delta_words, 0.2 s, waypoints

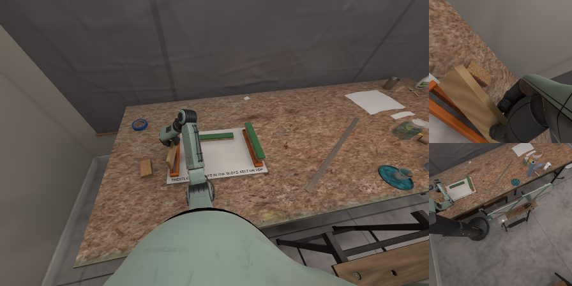R -245 661 547, -1 96 26, -100 0 -6, 13, tips 20 37 149, 27 70 150, 5 69 150, -17 66 146. Base. Head -8 50. Camera 1604, 0 77 64, 100 0 0

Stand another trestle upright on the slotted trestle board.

R left 11 down 11 near 3 ccw 4 close 12t498515496i499491497m500496498r501497499 B500500500 E500499
